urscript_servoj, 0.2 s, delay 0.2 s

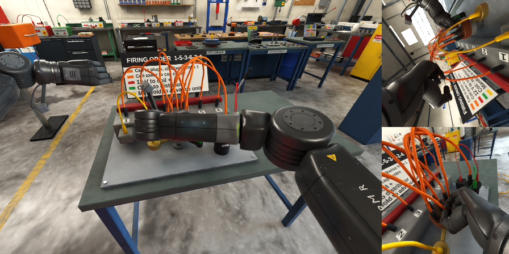R joints 103 -2 -97 78 39 -96 163, 633 64 168, 71 29 -64, 39 -92 1, 0, tips 18 37 106, 19 54 108, 7 45 62, -11 44 55, -22 42 50. L joints 91 47 -54 56 125 -60 -132, 712 312 300, 93 -22 -30, 23 97 -1, 8, tips 17 -30 106, 18 -64 108, 6 -43 74, -10 -40 66, -21 -39 60. Torso joints 220. Base. Head 0 30. Camera 138 3 502, 81 0 -59, 0 -100 0
servoj([1.7895, -0.0280, -1.6880, 1.3557, 0.6842, -1.6796, 2.8458]) # right
rq_move(255) # right
set_thumb([0.018, 0.037, 0.106]) # right
set_index([0.019, 0.054, 0.108]) # right
set_middle([0.007, 0.045, 0.062]) # right
set_ring([-0.011, 0.044, 0.055]) # right
set_little([-0.022, 0.042, 0.050]) # right
servoj([1.5830, 0.8139, -0.9511, 0.9689, 2.1809, -1.0524, -2.3009]) # left
rq_move(233) # left
set_thumb([0.017, -0.030, 0.106]) # left
set_index([0.018, -0.064, 0.108]) # left
set_middle([0.006, -0.043, 0.074]) # left
set_ring([-0.010, -0.040, 0.066]) # left
set_little([-0.021, -0.039, 0.060]) # left
set_torso([0.220])
set_base([0.000, 0.000, 0.0000])
set_head([-0.0015, 0.5227])

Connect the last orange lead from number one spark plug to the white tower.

servoj([1.7881, -0.0217, -1.6778, 1.3490, 0.6921, -1.6661, 2.8378]) # right
rq_move(254) # right
set_thumb([0.022, 0.064, 0.086]) # right
set_index([0.025, 0.029, 0.087]) # right
set_ring([-0.010, 0.044, 0.054]) # right
servoj([1.5339, 0.8900, -0.9573, 1.1362, 2.1479, -0.9451, -2.2186]) # left
set_thumb([0.018, -0.030, 0.106]) # left
set_middle([0.006, -0.044, 0.074]) # left
set_ring([-0.010, -0.041, 0.066]) # left
set_base([0.000, 0.000, -0.0003])
set_head([-0.0036, 0.5248])
